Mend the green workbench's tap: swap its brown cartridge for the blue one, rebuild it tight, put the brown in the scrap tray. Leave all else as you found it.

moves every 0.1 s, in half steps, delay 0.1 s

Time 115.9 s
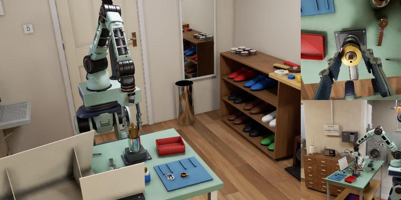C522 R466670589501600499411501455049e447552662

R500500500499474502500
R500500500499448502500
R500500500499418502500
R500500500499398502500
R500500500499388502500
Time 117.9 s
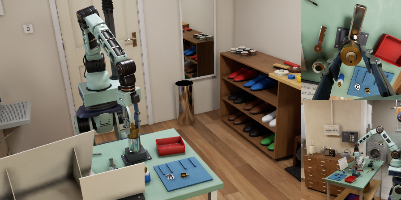C522 R465669590501600499562500578048e421553650

R505504498500388500500
R505504498501388498500
R507504499501386498500
R506504501501388498500
R506504501503386499500
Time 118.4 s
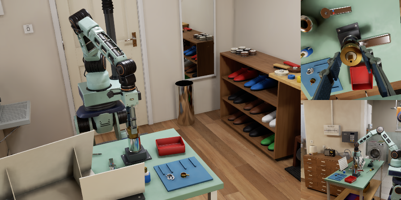C522 R465669589500600499461501592048e413556646

R506506501503386499500e465526476
R505506502502386501500
R505506502502386501500
R505506502502388501500
R505506502502390501500
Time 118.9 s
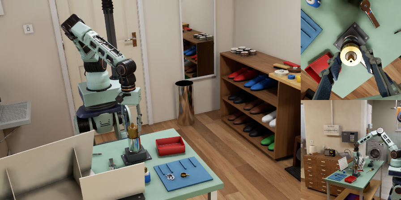C522 R465669589501600498401501511048e405561641

R505506502502408501500
R503506503502432501500e479524482
R503502503502462501500
R504498502
hold
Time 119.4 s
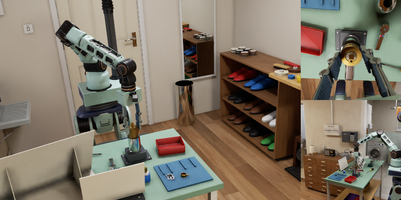C522 R465669589501600498419500441048e399567637

hold
hold
R504474502
R504446502
R502424505500504500500
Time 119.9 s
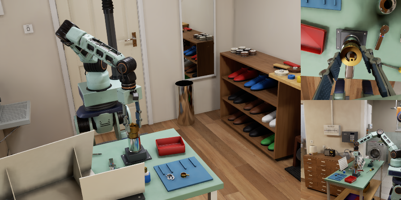C522 R466665589501600499420500440048e399566638

R503420508500508500500
R507438518500518500500
R515464531502528501500
R522496545502540501500
R527522558500552500500
